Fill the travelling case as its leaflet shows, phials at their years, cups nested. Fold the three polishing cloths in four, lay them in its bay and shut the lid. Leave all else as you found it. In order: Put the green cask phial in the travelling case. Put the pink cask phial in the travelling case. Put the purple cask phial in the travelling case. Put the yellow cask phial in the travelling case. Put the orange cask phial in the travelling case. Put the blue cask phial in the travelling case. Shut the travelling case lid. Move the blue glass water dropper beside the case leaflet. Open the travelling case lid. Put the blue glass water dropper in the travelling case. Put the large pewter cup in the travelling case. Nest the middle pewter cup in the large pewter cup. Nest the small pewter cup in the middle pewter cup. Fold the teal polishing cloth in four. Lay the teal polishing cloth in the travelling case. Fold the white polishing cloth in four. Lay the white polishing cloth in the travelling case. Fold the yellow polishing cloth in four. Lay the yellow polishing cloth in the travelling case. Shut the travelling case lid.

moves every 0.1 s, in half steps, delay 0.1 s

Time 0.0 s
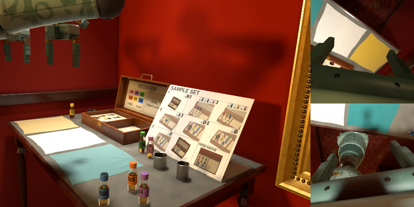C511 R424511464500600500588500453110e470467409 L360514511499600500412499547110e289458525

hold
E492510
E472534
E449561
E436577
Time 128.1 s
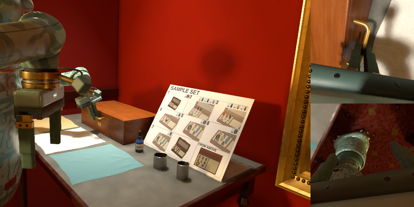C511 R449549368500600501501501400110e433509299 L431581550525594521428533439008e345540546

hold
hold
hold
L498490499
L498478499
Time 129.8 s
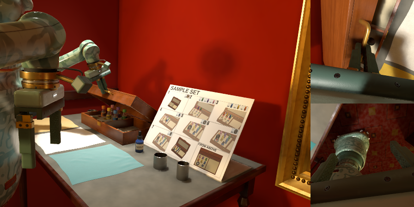C511 R449549368500600500501500400110e433508299 L442546561529592525430538440008e362528556

L547444538503500495500
L549450539503500495500
L549456542503500495500
L552460544503500495500
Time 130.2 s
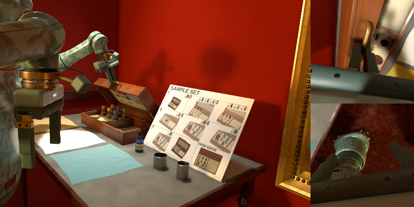C511 R449549368500600501501501400110e433508299 L452535569531591526430541441008e373522558

L556466546505498496500
L557470547505498496500
L558476550503498495500
L558482550504498493500
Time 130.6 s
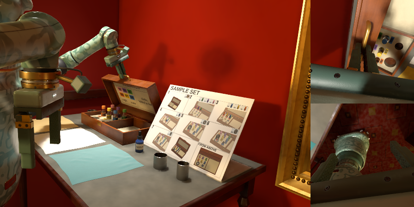C511 R449549368500600501501501400110e433508299 L463530578533590528431543442008e383520559

L558488550
L558492550503498495500
L559496548503498495500
L556502546505498496500
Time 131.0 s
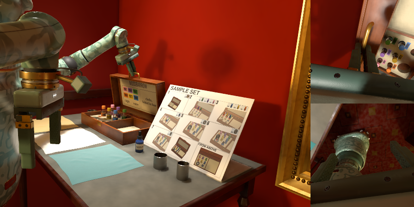C511 R449549368500600501501501400110e433508299 L477527589536589529432546443008e398517558

L549506542505498496500
L545508537e540490490
L539508532502498497500e533488490
L531508525
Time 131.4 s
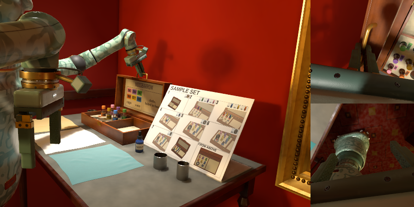C511 R449549368500600501501501400110e433508299 L486529597537588531432548444008e406516556

L522508517502496497500
L516506513
L509504508
L507502504
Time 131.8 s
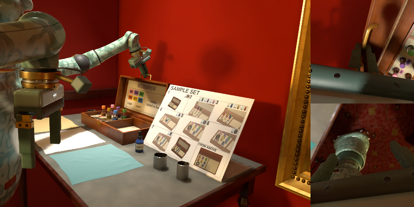C511 R449549368500600501501501400110e433508299 L490530601538587532433549444008e411514554

hold
hold
hold
L500500500500498500514
hold
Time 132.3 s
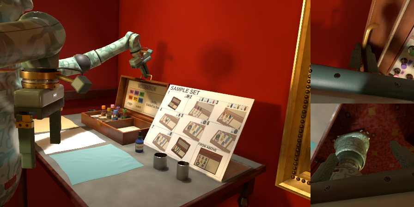C511 R449549368500600500501500400110e433508299 L491531601538587532433550444008e412514554

L498498499
hold
L494490498
L488476492
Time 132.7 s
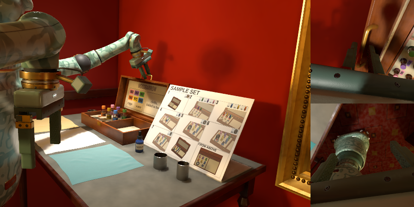C511 R449549368500600501501501400110e433508299 L491530601538587532434550444022e412514554

L483468479498498499504
L476468463495494497500
L474482445487488494503
L473502425479482491500
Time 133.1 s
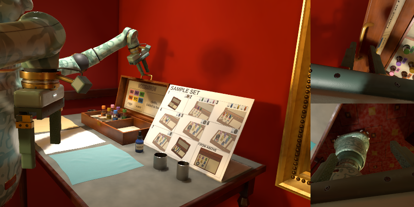C511 R449549368500600501501501400110e433508299 L487525597538587532435550442026e409513555

L473516410476478489503
L470520406474476488500
L472522405472476489503
L477526404472476489500
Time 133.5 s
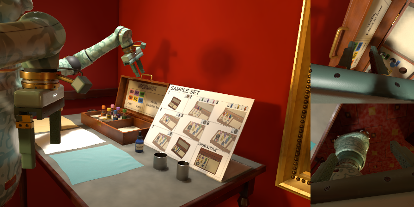C511 R449549368500600501501501400110e433508299 L482527579541588524450544426032e398517558

L487532403474478492500
L495542401476480496500
L504548402478482497500
L506552403478482500500
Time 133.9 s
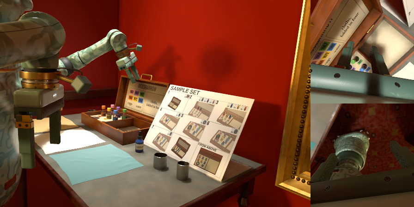C511 R449549368500600501501501400110e433508299 L478535556543589515468531411035e391519559

L508550405478482500503
L509552403477482499500
L508552400477482499504
L507550402479482498500
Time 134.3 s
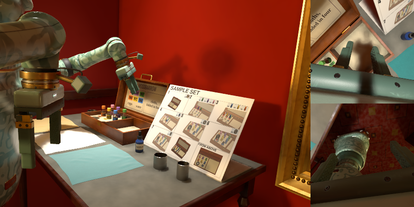C511 R449549368500600500501500400110e433508299 L480545538542590508479519404038e393520558

L509552403479482498500
L510554404479482498500
L510554411482486498500
L512558419e547510487
